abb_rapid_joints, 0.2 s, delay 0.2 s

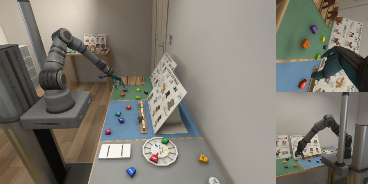R joints -93 43 -33 107 135 -30 -130, 354 334 886, 32 -55 -77, 73 66 -17, 37, tips 12 5 105, 13 73 105, 5 36 62. Torso joints 579. Base. Camera 484 -692 1386, 0 88 -47, 100 -2 -2
MoveAbsJ [-93.4,42.6,-32.9,106.6,135.1,-29.6,-129.8], vmax, fine, tool0;
g_MoveTo 36.9;
Set_thumb [12.5,5.1,104.7];
Set_index [13.1,72.9,105.4];
Set_middle [5.3,36.4,62.4];
Set_torso [578.9];
Set_base [0.0,0.0,0.0];

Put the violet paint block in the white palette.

MoveAbsJ [-91.3,54.7,-30.8,90.7,131.9,-14.6,-129.1], vmax, fine, tool0;
g_MoveTo 37.0;
Set_thumb [12.5,5.2,104.7];
Set_index [13.2,73.0,105.4];
Set_middle [5.3,36.4,62.5];
Set_base [0.1,-0.1,0.0];
